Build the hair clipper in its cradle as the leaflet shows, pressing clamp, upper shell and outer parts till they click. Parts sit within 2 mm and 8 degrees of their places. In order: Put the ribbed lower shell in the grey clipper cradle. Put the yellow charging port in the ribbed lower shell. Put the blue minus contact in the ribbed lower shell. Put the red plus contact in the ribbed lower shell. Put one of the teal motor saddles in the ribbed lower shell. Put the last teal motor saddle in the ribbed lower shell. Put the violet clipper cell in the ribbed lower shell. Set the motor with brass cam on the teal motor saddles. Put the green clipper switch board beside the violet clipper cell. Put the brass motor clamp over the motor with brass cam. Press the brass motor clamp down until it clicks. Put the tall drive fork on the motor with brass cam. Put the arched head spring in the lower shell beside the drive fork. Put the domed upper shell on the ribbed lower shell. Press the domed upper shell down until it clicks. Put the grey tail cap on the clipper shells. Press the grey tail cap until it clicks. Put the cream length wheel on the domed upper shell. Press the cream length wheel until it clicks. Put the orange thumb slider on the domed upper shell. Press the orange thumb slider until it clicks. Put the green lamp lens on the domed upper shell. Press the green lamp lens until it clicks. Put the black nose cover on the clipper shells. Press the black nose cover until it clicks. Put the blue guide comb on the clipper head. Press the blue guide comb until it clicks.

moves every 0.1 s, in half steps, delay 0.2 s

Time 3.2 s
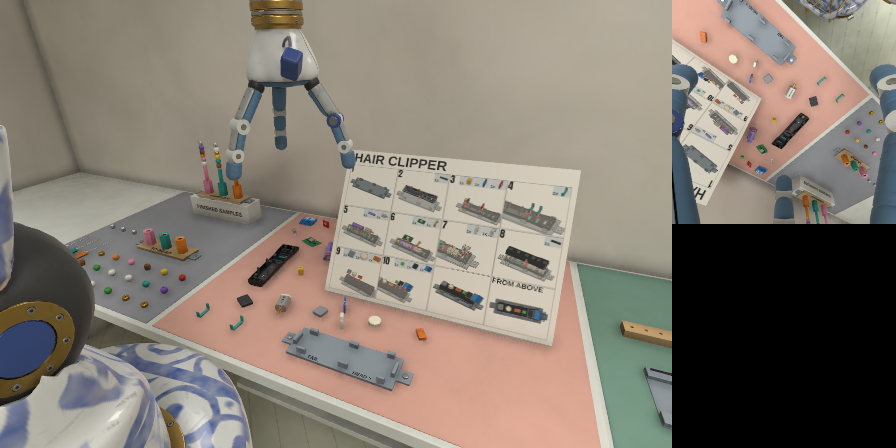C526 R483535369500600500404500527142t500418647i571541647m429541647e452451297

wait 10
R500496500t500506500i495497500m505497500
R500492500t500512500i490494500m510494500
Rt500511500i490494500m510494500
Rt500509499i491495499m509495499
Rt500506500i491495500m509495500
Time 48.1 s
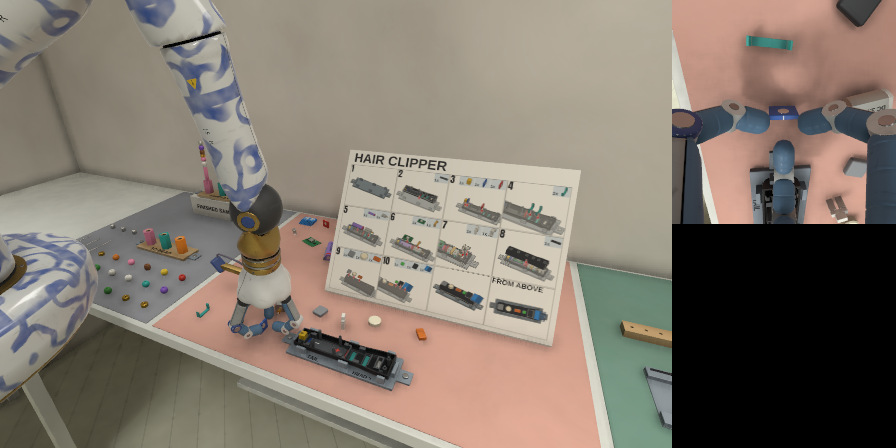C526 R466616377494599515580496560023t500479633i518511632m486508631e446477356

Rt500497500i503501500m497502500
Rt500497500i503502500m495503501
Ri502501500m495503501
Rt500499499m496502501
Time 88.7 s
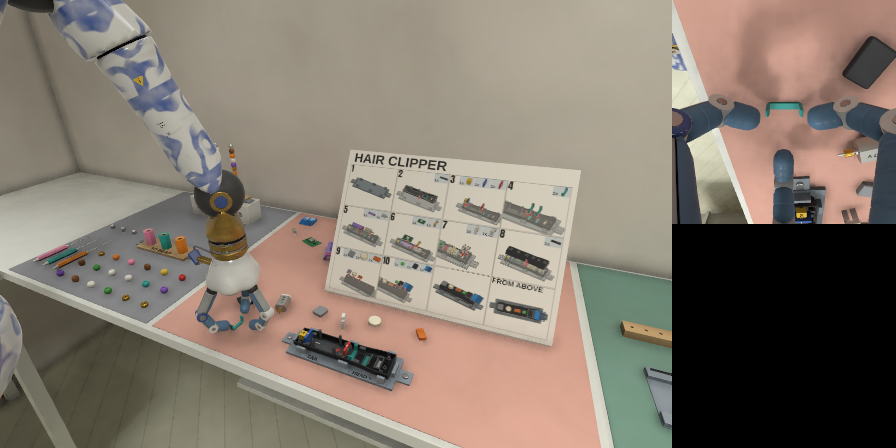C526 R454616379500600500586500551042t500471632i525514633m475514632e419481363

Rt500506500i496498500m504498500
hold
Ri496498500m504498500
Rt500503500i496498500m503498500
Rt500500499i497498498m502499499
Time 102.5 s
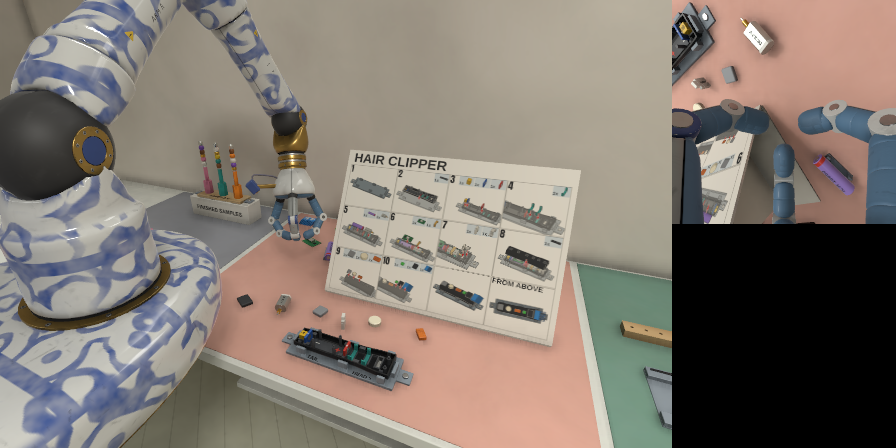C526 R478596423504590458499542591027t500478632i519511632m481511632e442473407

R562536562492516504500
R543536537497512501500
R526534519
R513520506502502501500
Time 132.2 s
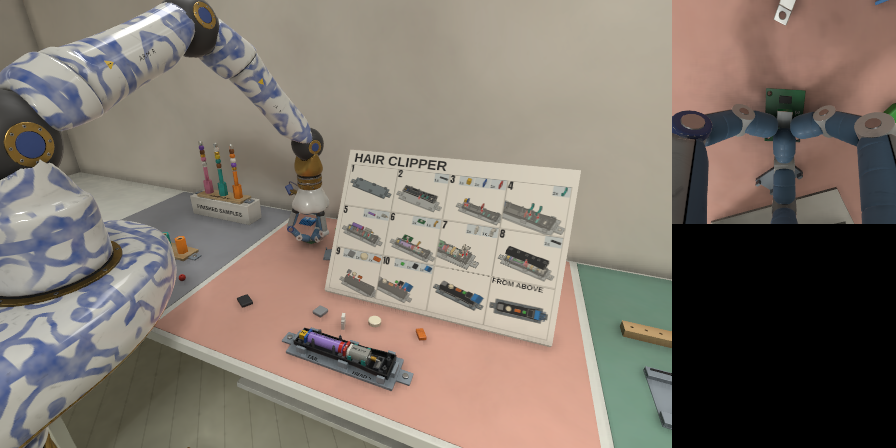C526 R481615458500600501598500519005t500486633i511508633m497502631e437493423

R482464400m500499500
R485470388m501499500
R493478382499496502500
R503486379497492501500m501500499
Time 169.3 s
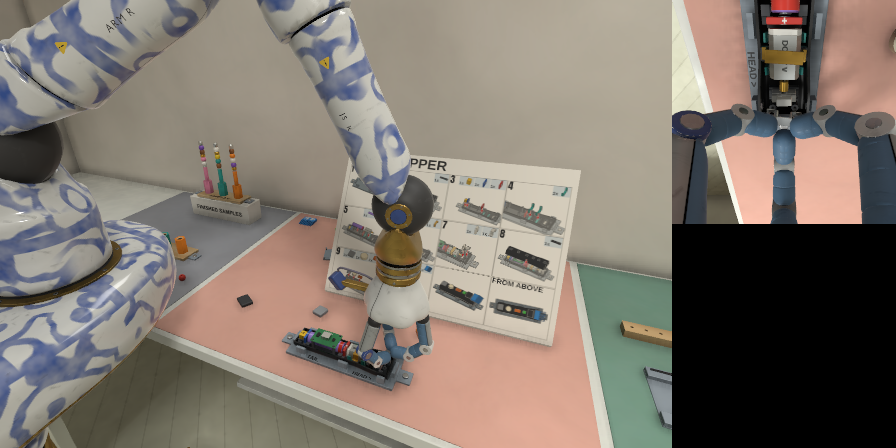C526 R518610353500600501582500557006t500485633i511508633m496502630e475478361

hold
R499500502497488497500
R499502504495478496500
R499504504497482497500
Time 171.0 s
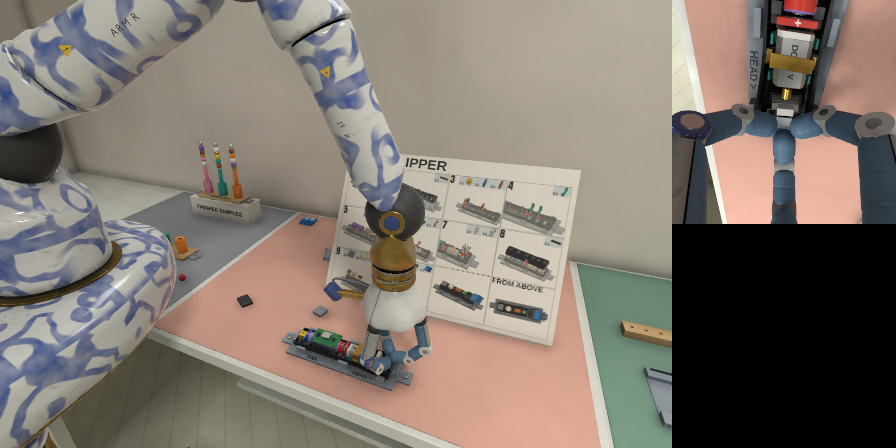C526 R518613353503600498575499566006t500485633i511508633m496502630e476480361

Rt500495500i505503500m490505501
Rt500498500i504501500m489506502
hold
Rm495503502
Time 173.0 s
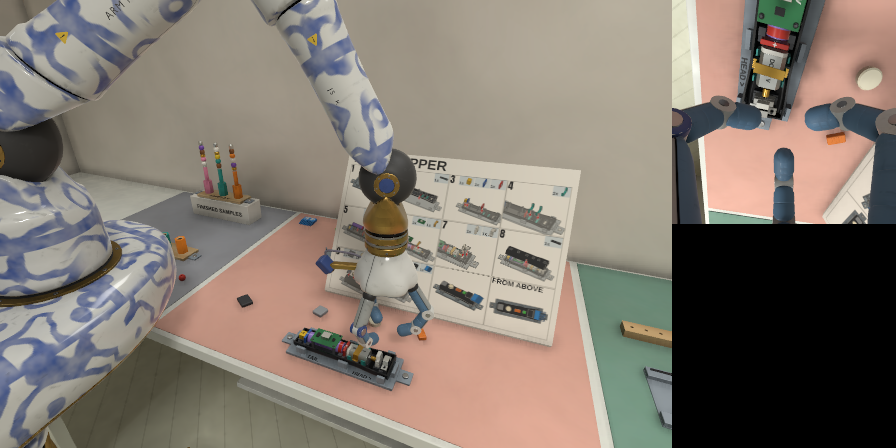C526 R515604361501600495564503576043t500470634i525515633m475514633e470474369

R484498543494478505500i501500500
R488500530497484503500
R493500517
R498500506500498500500
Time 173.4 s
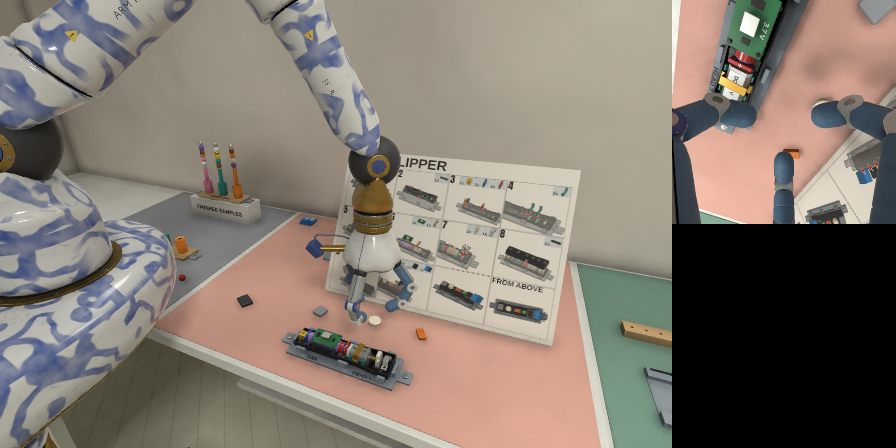C526 R511603372498600491548509587049t500468633i528516634m472516633e466473378

hold
hold
hold
B501495500
B502486500
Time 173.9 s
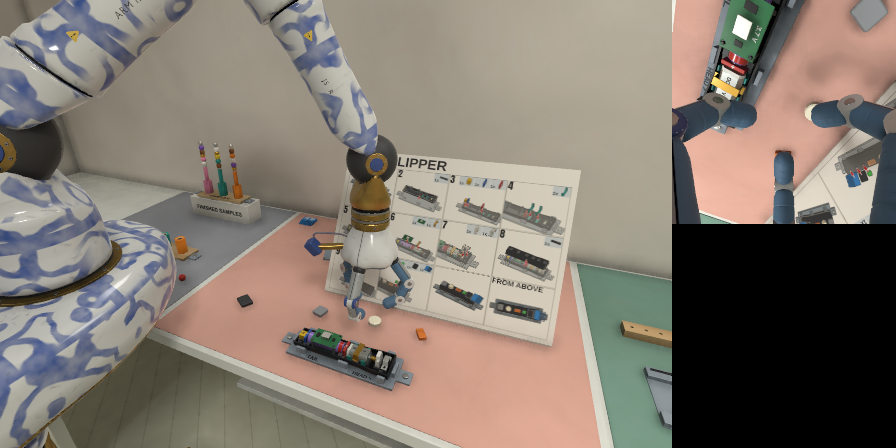C526 R510603374498600491546509588049t500468633i528516634m472516633e466473379

B503475500
B504466500
B505458501
B506452501
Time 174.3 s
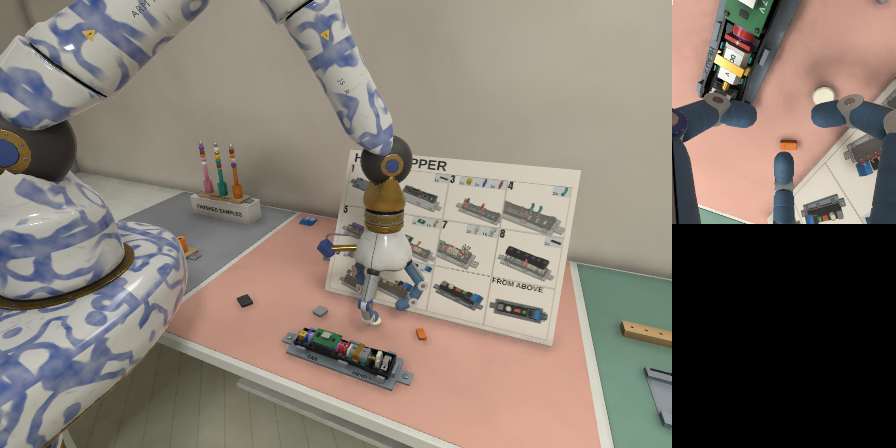C526 R515603372498600491547509588049t500468633i528516634m472516633e471473377

B507448500
B507446500
B507446501
B507449501
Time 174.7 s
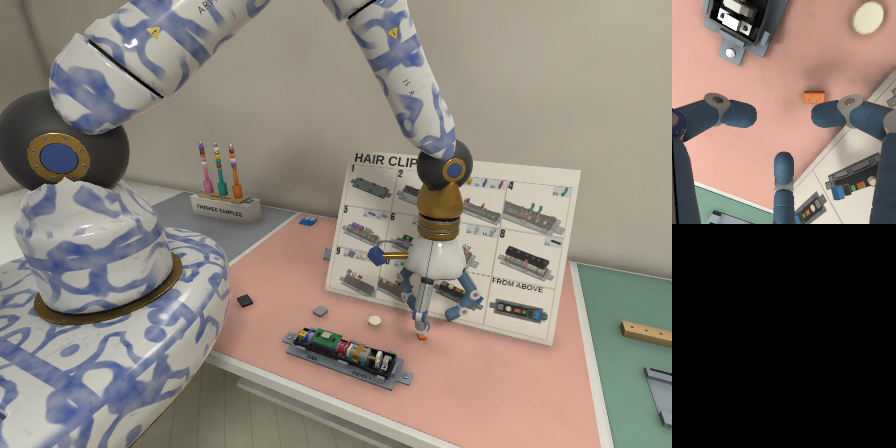C526 R537603365498600491546509588049t500468633i528516634m472516633e490473371

B507452500
B505459500
B504466500
B503475500
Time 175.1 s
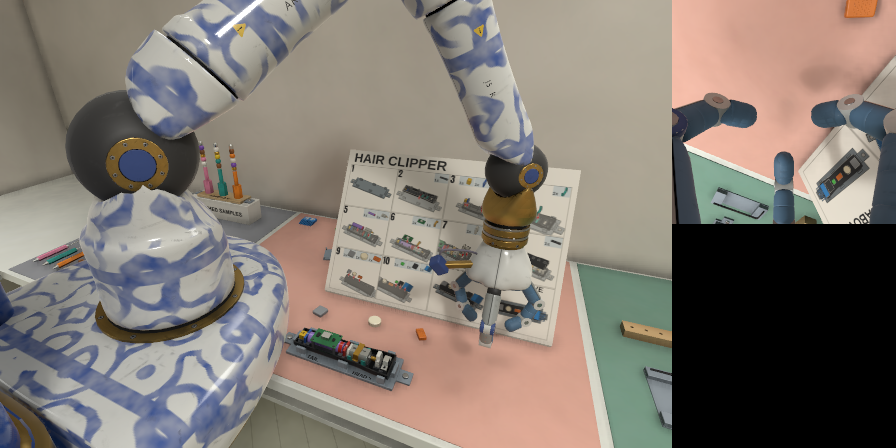C526 R556603359498600491546509588049t500468633i528516634m472516633e511473364

B502484500
hold
hold
hold
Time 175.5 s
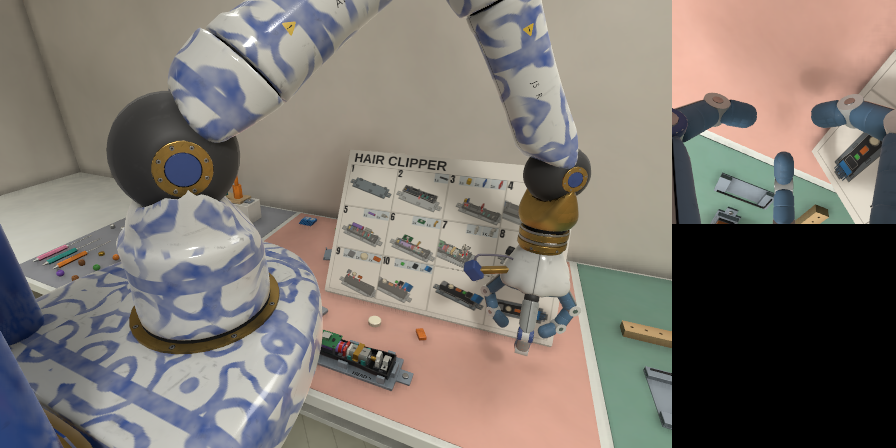C526 R567603355498600491546509588049t500468633i528516634m472516633e522473361

hold
R499476510500494500500
R495448523497488501500
R492422539496482501500
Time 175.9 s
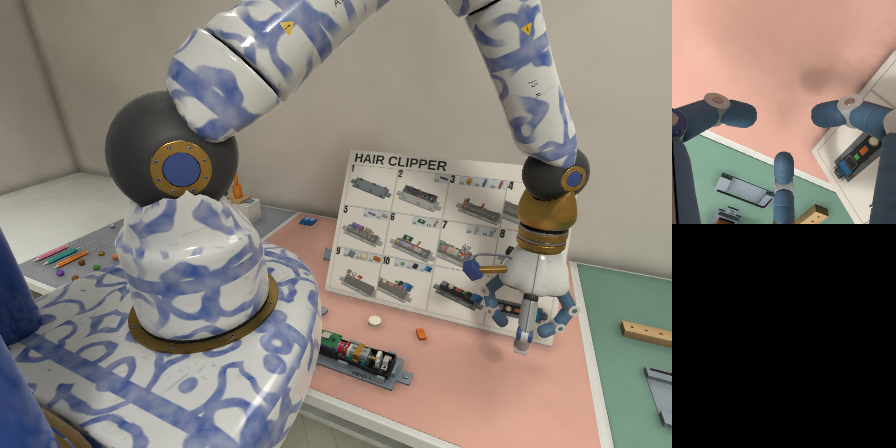C526 R567603356498600491546509588049t500468633i528516634m472516633e522473361

R492406550495476503500
R491394560495470503500
R490390564495468503500
R492390571495466503500
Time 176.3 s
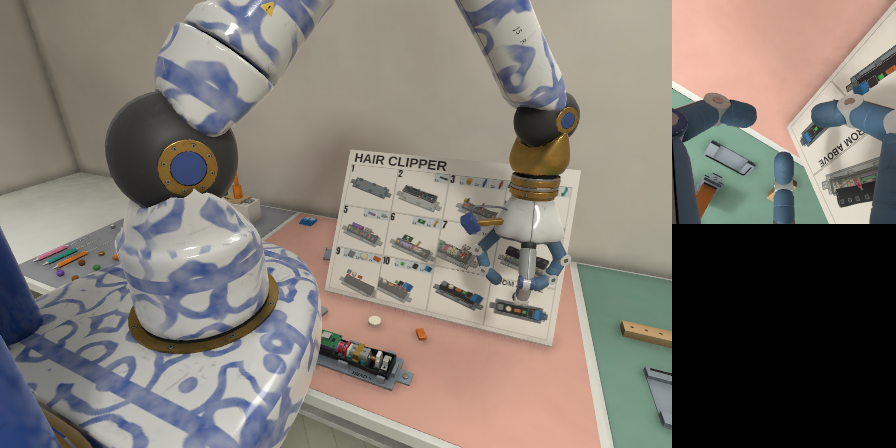C526 R565585365499599488532512594049t500468633i528516634m472516633e513464363

R492394577493464502500
R495400587493460502500
R496406597491456501500
R498420604491454501500
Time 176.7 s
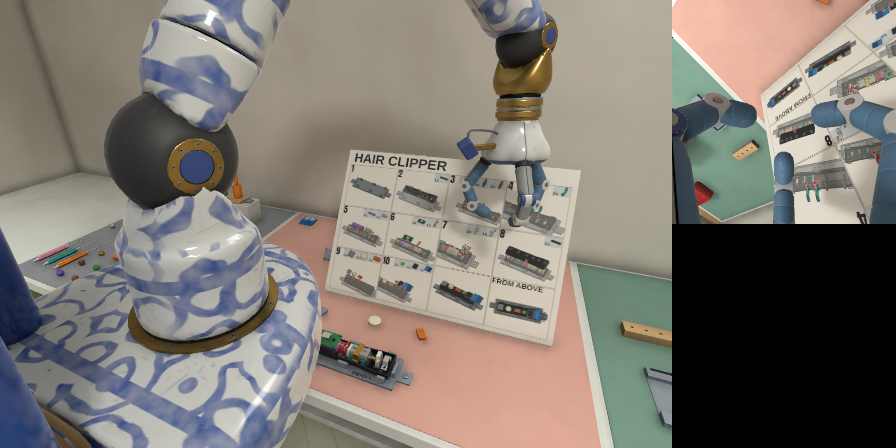C526 R564565378501599484510515598049t500468633i528516634m472516633e501456363

R500434613492450499500
R501452622492444499500
R501470628492438498500
R499494628493430496500
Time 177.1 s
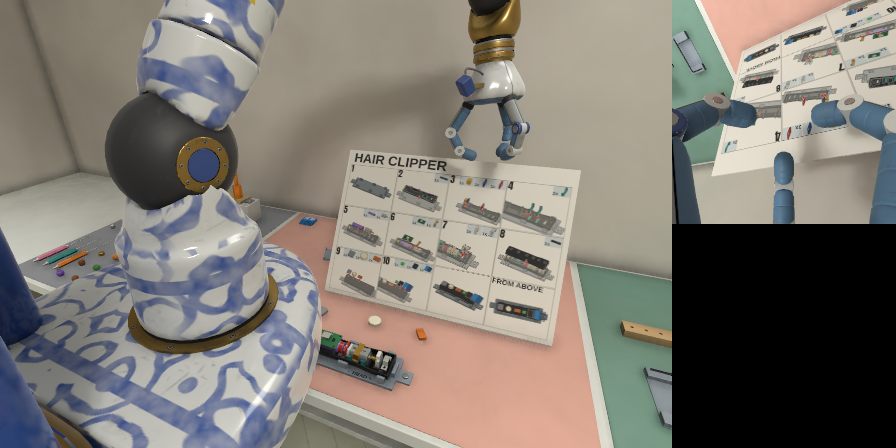C526 R564546403508597479472522593049t500468633i528516634m472516633e497456368

R496514625493424496500
R492536611495420494500
R489554595496420492500
R485570581498420493500
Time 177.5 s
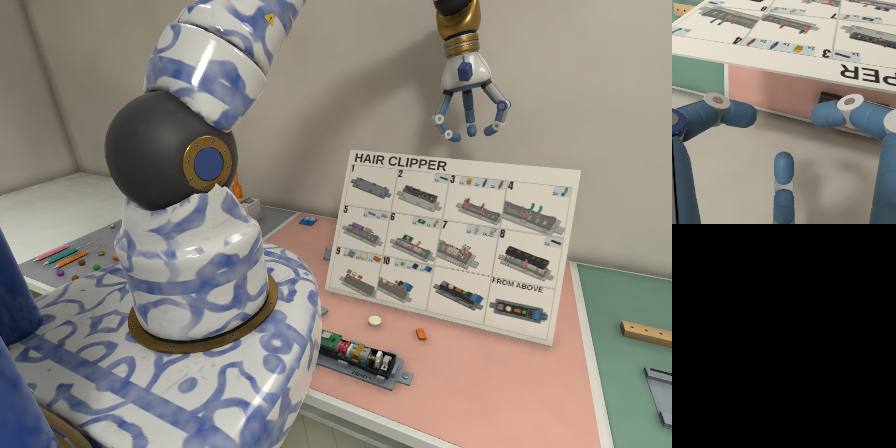C526 R564544426519596480435527571049t500468633i528516634m472516633e499465380

R481584572498422493500
R476602562499426491500
R468616553501436490500
R463622538501464490500
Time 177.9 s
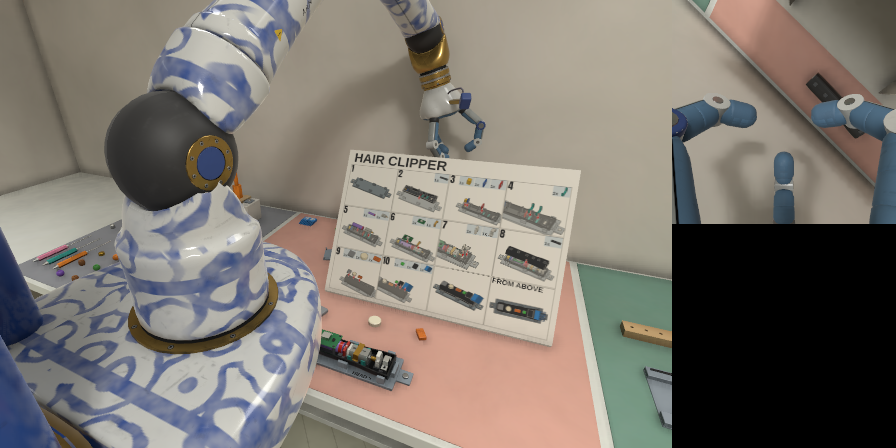C526 R561558444531595492408532523049t500468633i528516634m472516633e499470386

R458626527501494490500
R458618514501528490500
R460606500501554490500e450578572
R466586493499560491500
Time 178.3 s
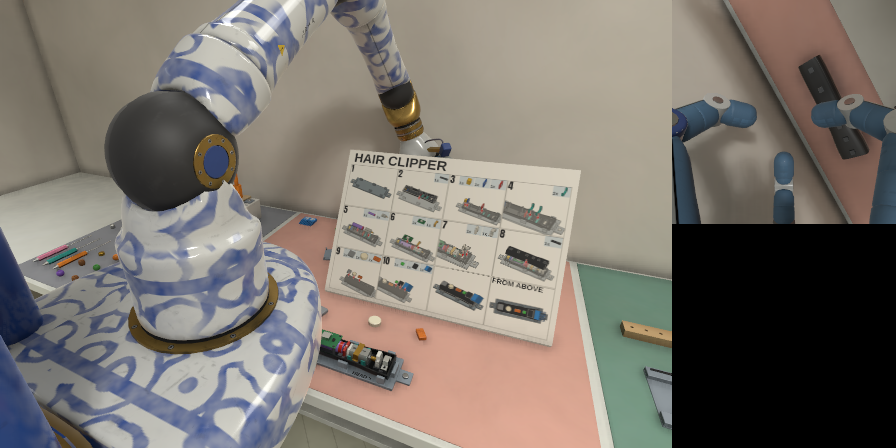C526 R553586454540592500408540500049t500468633i528516634m472516633e497479395

R475564494497550495500
R485550493499536497500
R493538496501520498500
R496520499501508498500
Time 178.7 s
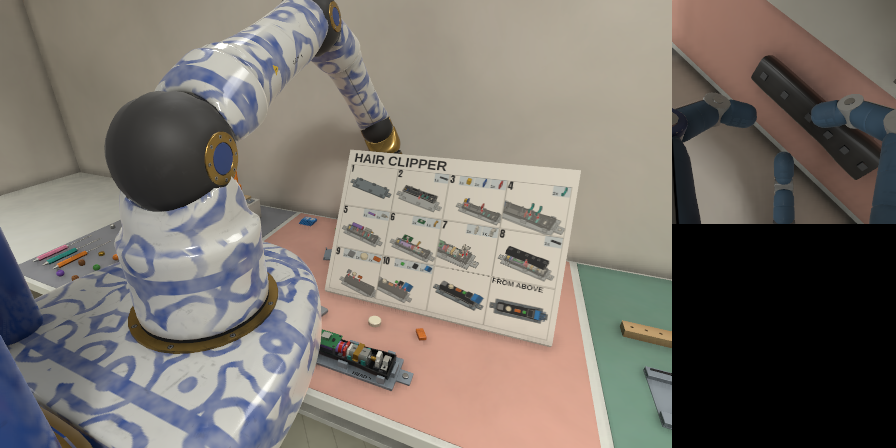C526 R547603452541589483417545534049t500468633i528516634m472516633e489495407

R498508499
hold
hold
R504514499499500502500
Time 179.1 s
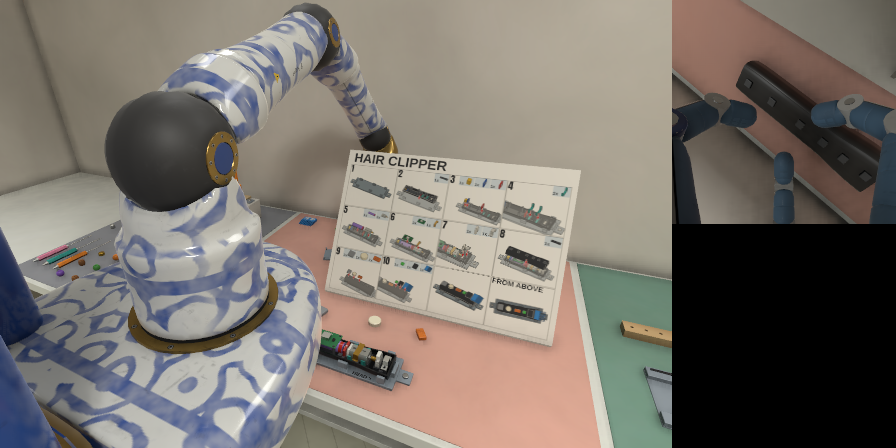C526 R546607452541589480420546539049t500468633i528516634m472516633e488500409

R506528500497500501500
R504532499
R502526501
R500520500
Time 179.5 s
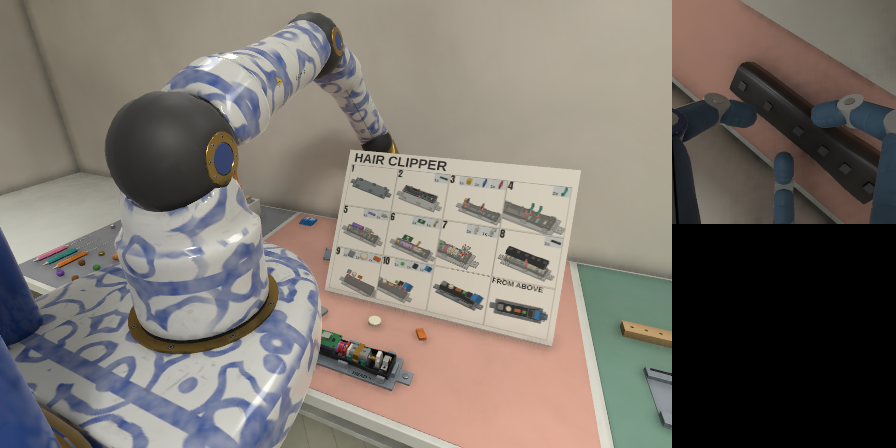C526 R547611452540589479420545539049t500468633i528516634m472516633e489503410

R500514500
R500506500
hold
hold
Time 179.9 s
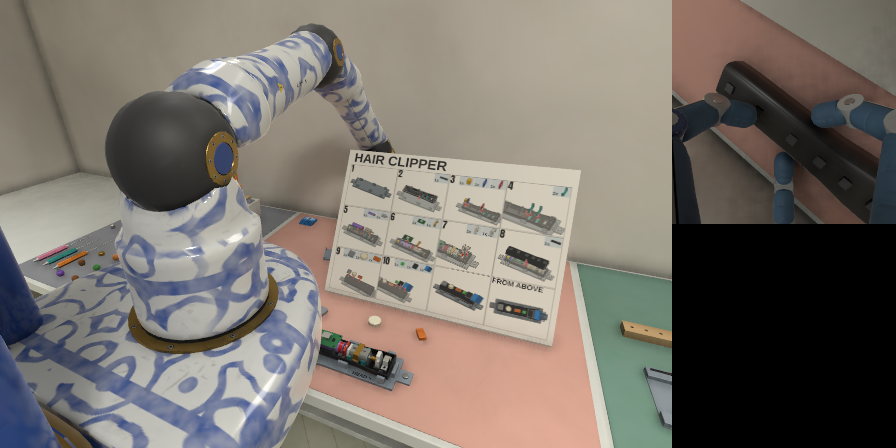C526 R547615452541589479420546539049t500468633i528516634m472516633e490507411

hold
Rt500502499i498499499m502499499
Rt500504499i496498499m504498499
Rt500501500i499500500m501499500
Rt500501499i498499498m503498498
Rt500503498i495497497m505497497
hold
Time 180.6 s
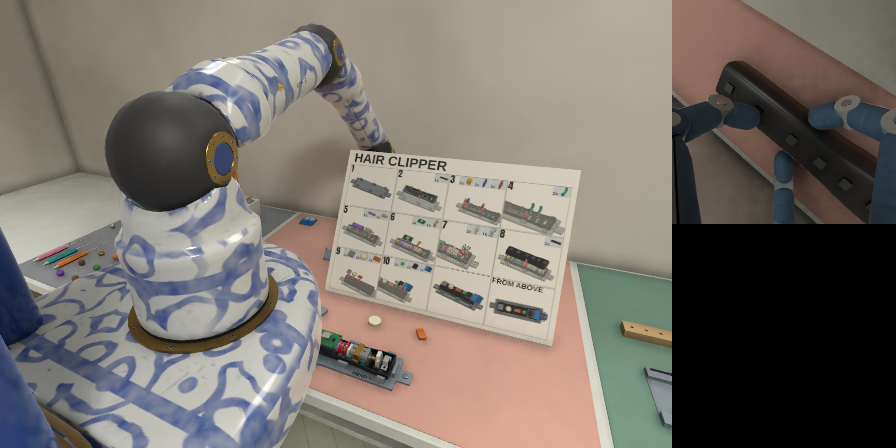C526 R547615452541589479420545539044t500470633i526515633m474515633e490507411

hold
Rt500501500
hold
R500496500
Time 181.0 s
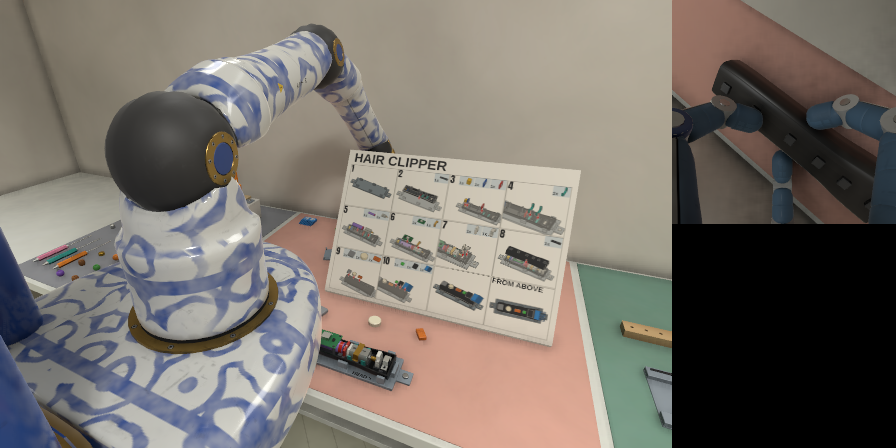C526 R547615452541589479420545539041t500473631i526513632m474513632e490507411

R500486500500498500500
R502466501500494500500
R504444501500490500500
R506418506500482500500
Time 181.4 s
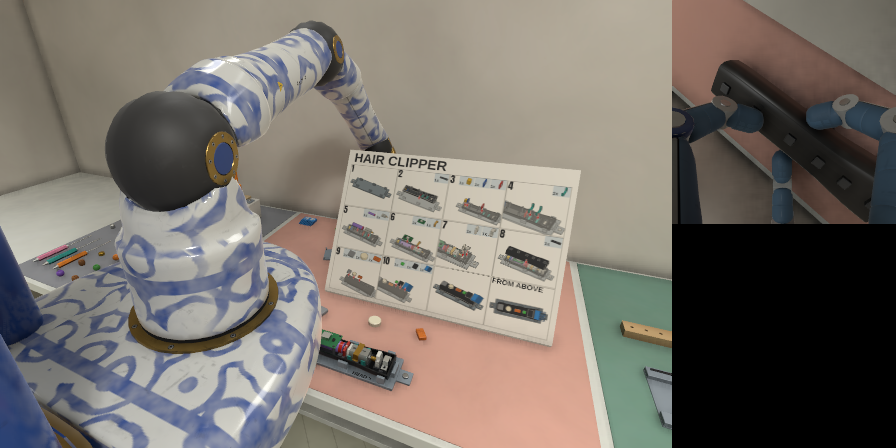C526 R547613452541589480419545538040t500473631i526513632m474513632e490506410

R510394509500472500500
R512378508500468500500
R511374504499468502500
R511368497498472499500
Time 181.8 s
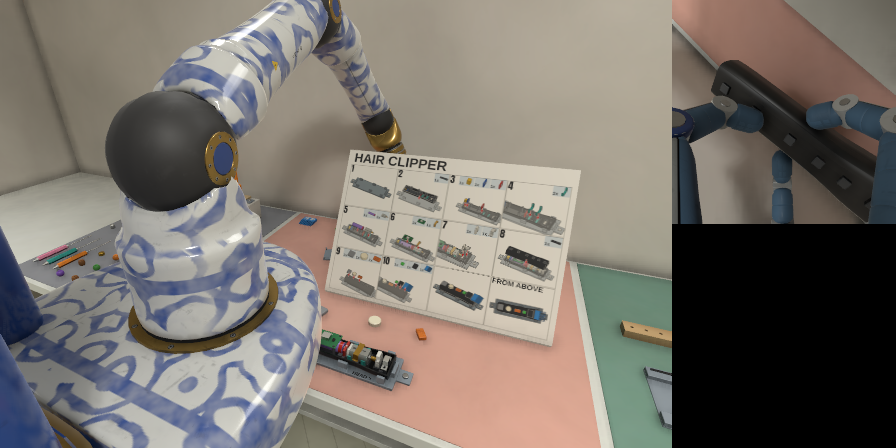C526 R549594454544589487414545524040t500473631i526513632m474513632e489492406

R510368488498478499500
R506374475500492500500
R505376459500506500500
R501390437499526502500
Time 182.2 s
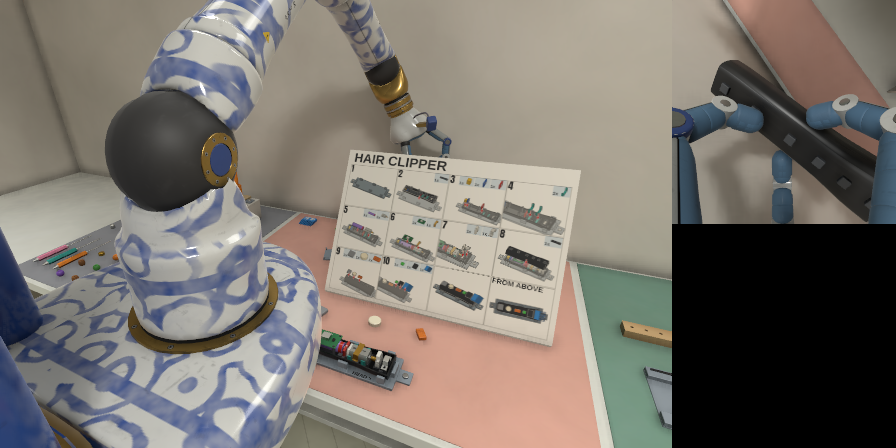C526 R551566453545589495411545508040t500473631i526513632m474513632e488473395

R496408419499546502500
R493430403498564499500
R490452394497576501500
R490474394499580502500
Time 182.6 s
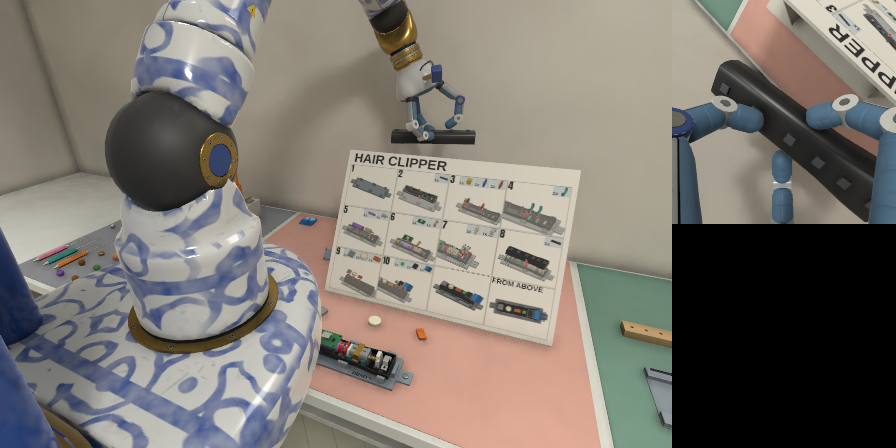C526 R551544438543589486415545529040t500473631i526513632m474513632e485460382

R492490393497580501500
R492502394497580501500
R492514394497582501500
R494524395497582501500
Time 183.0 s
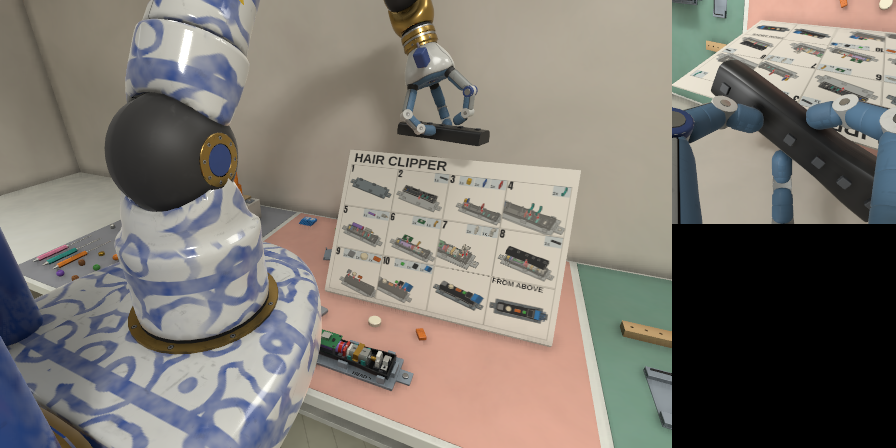C526 R548539414528589465444545570040t500473631i526513632m474513632e483455376

R494534395497582501500
R495544398500580500500
R498552401500578500500e527508496
R499562403499578502500
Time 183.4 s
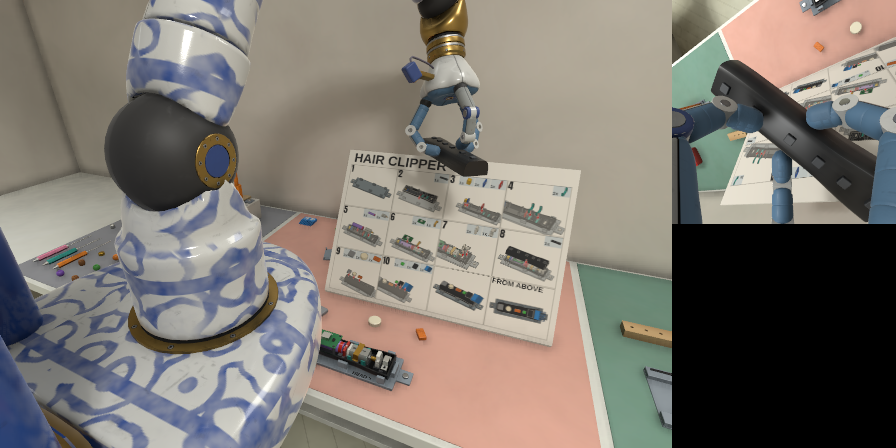C526 R546543394506589456486545588040t500473631i526513632m474513632e486454373

R501570406499580502500
R501574410500578500500
R503580413500578500500
R504588415500578500500
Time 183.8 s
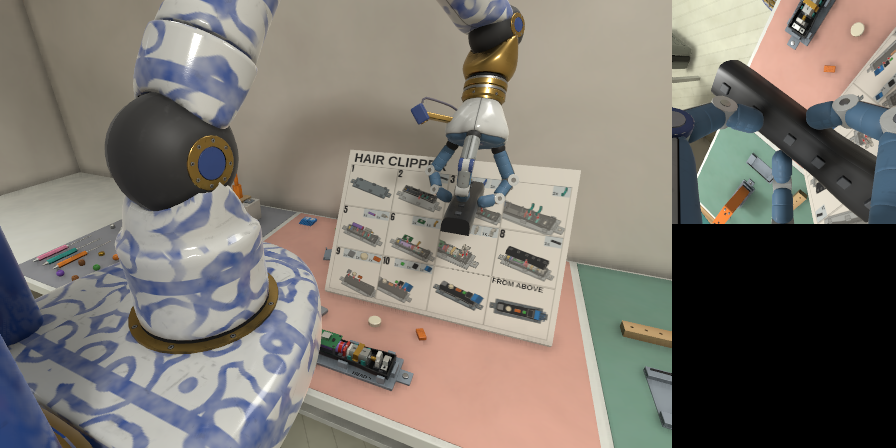C526 R544558371477589461543545578040t500473631i526513632m474513632e493457372

R507594418500578500500
R507596425500576500500
R508596429500574500500
R507586439501564498500
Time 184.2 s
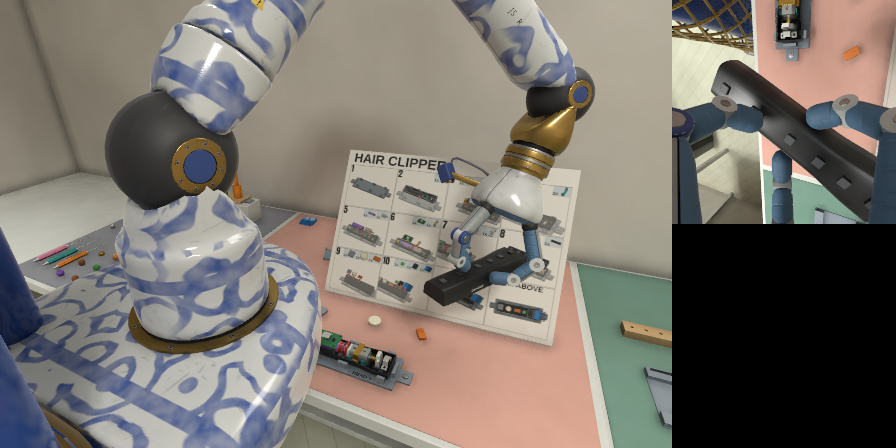C526 R544578354459589480579546541040t500473631i526513632m474513632e508465370

R506574449501554498500
R503558463501542498500
R504544474501532498500
R502524486501518498500
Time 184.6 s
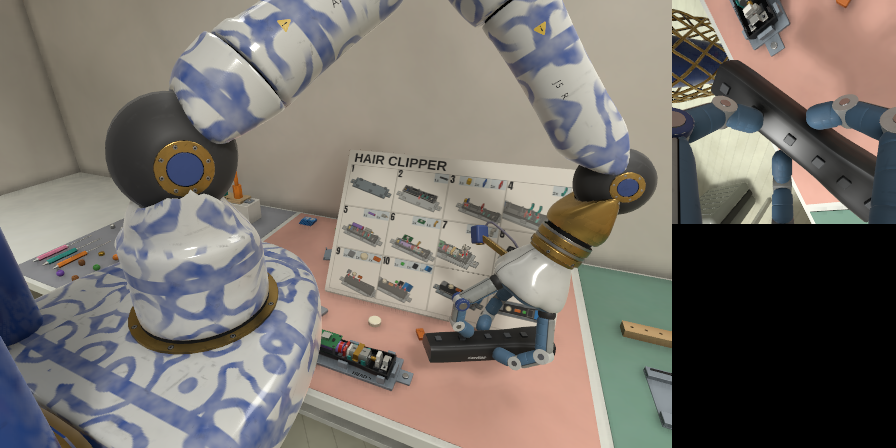C526 R546595342454589500589546502040t500473631i526513632m474513632e524476363

hold
hold
hold
hold
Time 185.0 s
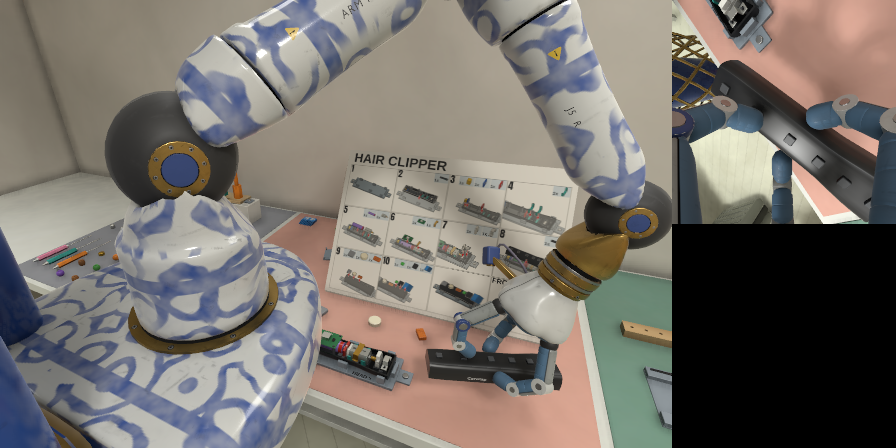C526 R546600340455589505589545492040t500473631i526513632m474513632e529480360

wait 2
B500501500
B500503500
B499505500
B499506500
B499506500
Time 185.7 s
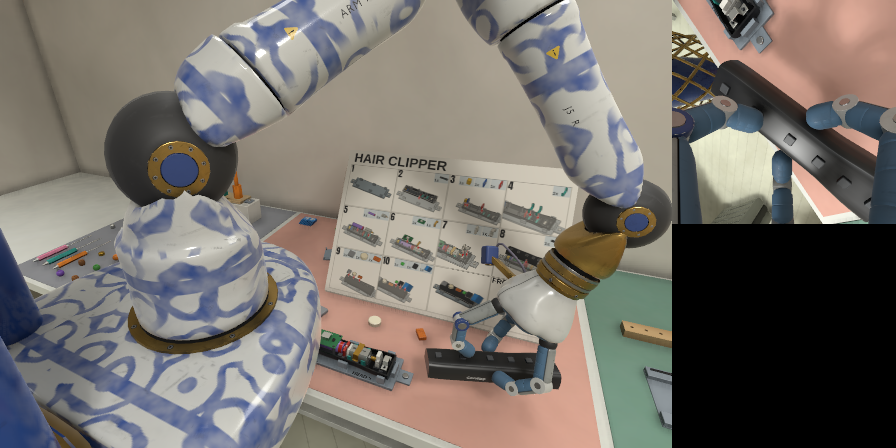C526 R546600340455589505589545492040t500473631i526513632m474513632e528480360

B499507500
B499509500
B499510500
B499510500
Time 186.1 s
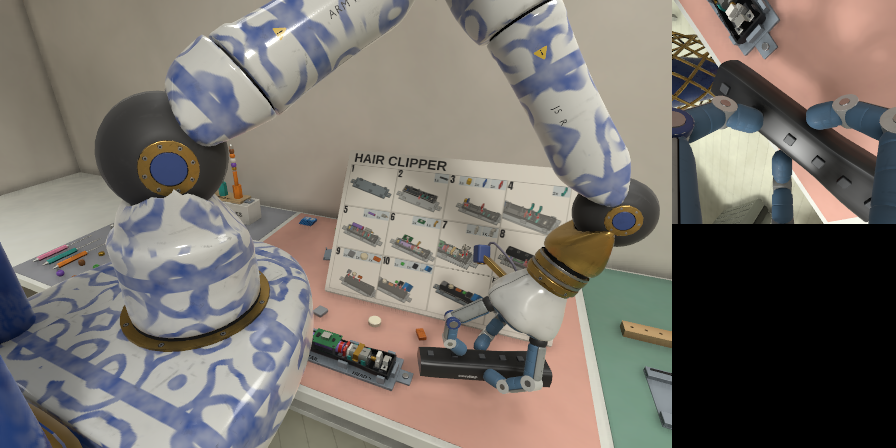C526 R543600341455589505589545492040t500473631i526513632m474513632e525480361

B499510500
B499510500
B499510500
B498510500
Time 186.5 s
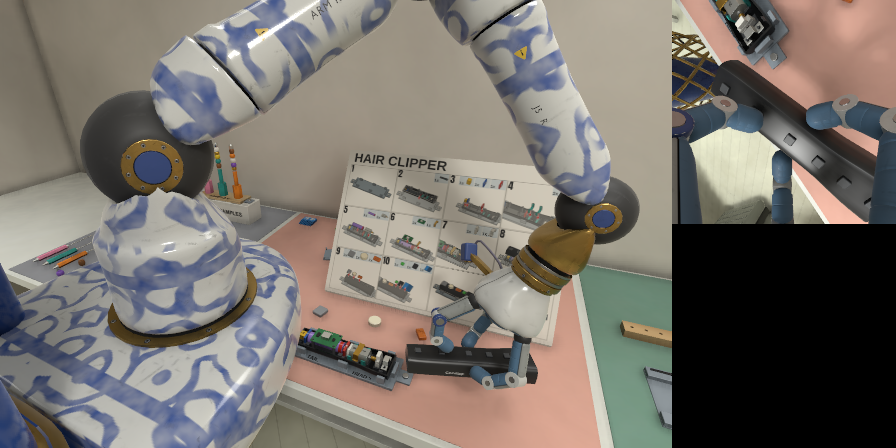C526 R539600342455589505589545492040t500473631i526513632m474513632e521480362

B498510500
B499509500
B499508500
B499507500
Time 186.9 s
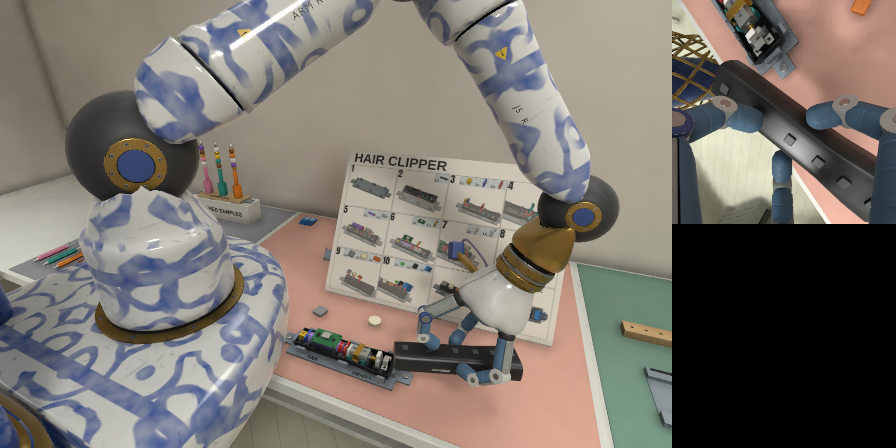C526 R535600344455589505589545492040t500473631i526513632m474513632e517480363

B499506500
B500505500
B500504500
hold
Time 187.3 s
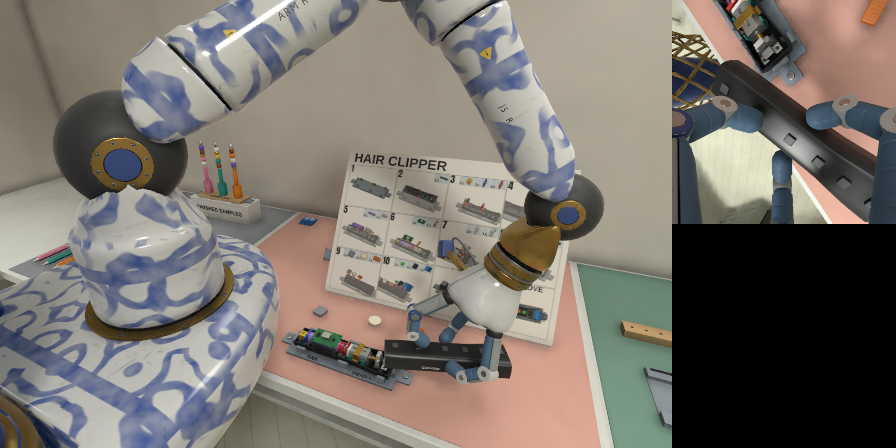C526 R532600345455589505589545492040t500473631i526513632m474513632e514480364

B500501500
B500501500
B500502500
B499504500
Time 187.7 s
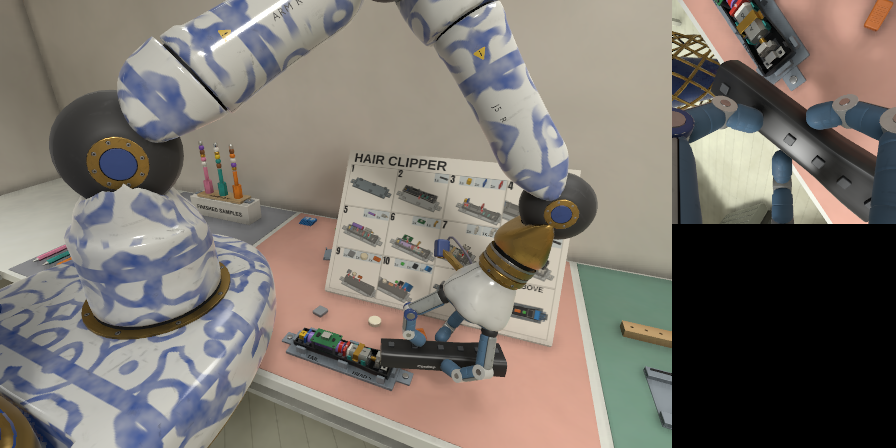C526 R531600345455589505589545492040t500473631i526513632m474513632e513480365

B499505500
B499506500
B499507500
B499509500
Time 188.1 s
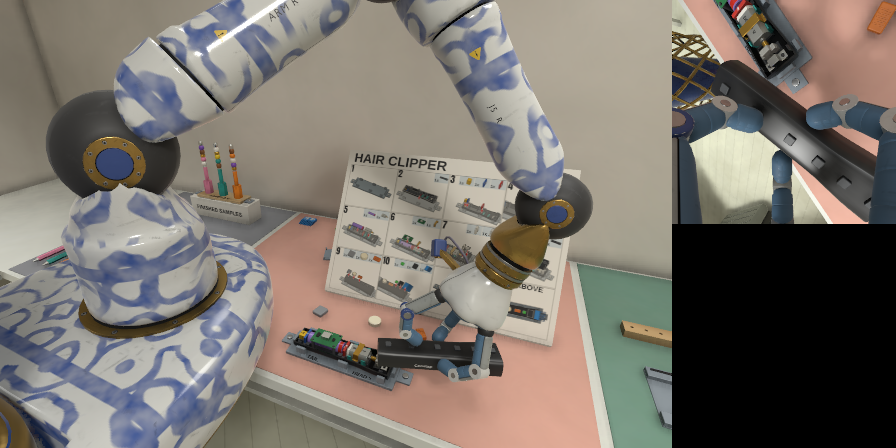C526 R529600345455589505589545492040t500473631i526513632m474513632e512480365

B499510500
B499510500
B499510500
B499510500
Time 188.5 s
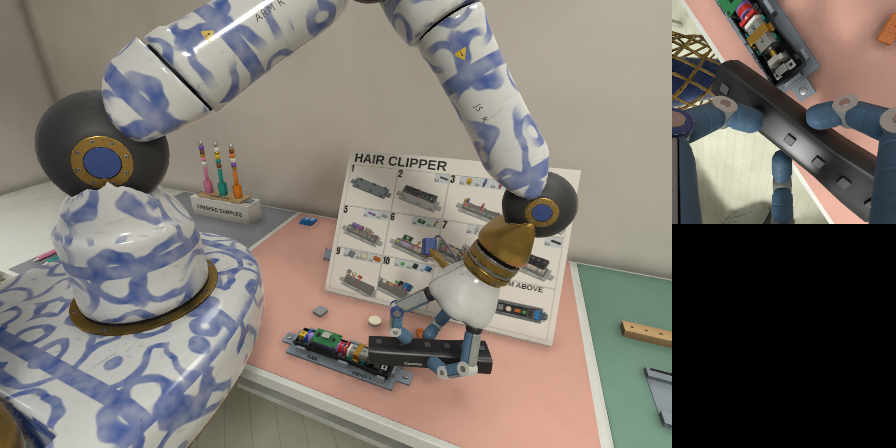C526 R526600347455589505589545492040t500473631i526513632m474513632e508480366

B499510500
B498510500
B498510500
B499509500
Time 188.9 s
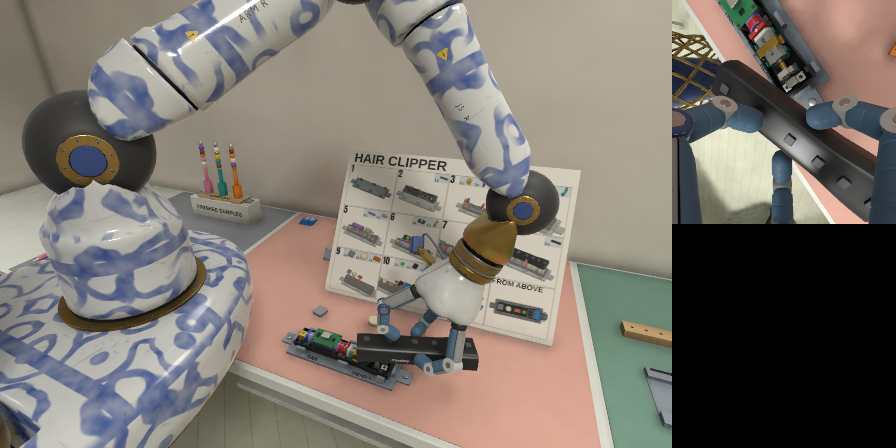C526 R522600348455589505589545492040t500473631i526513632m474513632e504480368

B499508500
B499508499
B499507499
B500505500
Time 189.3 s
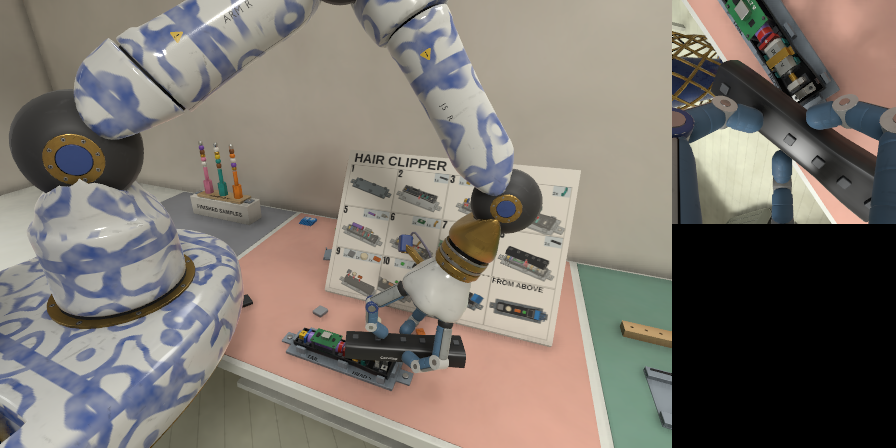C526 R518600349455589505589545492040t500473631i526513632m474513632e500480369

B500503501
B500502500
hold
B500501500
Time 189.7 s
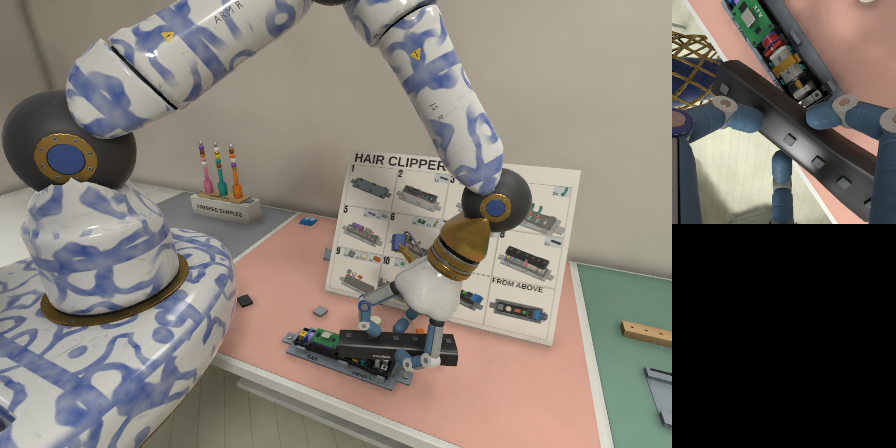C526 R516600350455589505589545492040t500473631i526513632m474513632e498480370

B500502500
B499504500
B499505500
B499506500
